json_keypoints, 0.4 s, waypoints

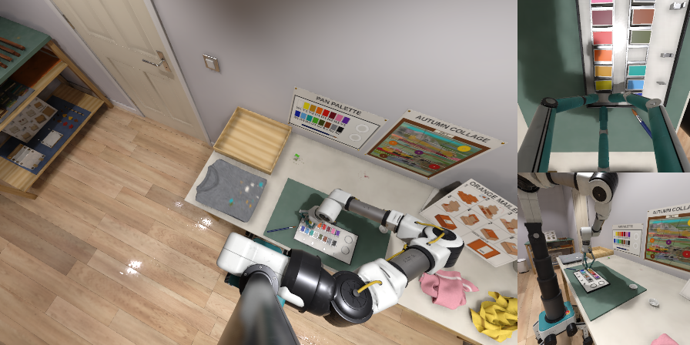R 310 -134 843, 1 13 -99, -84 53 6, 18, tips 0 -17 200, 14 8 200, -12 6 200. Base. Camera 25 13 2039, 33 15 -93, 40 -92 0
{"arm": {"points": [308.4, -150.2, 961.5, 326.0, -144.4, 841.4, 293.9, -124.1, 843.7], "thumb": [0.0, -17.1, 200.1], "index": [13.8, 8.0, 199.9], "middle": [-11.7, 6.4, 199.5]}, "base": [0.0, 0.0, 0.000]}

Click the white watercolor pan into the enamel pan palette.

{"arm": {"points": [307.9, -151.8, 946.1, 318.7, -141.8, 826.5, 299.9, -130.0, 827.9], "thumb": [0.0, -9.2, 197.5], "index": [4.9, 3.0, 197.2], "middle": [-4.1, 2.6, 196.9]}, "base": [0.0, -0.1, 0.000]}
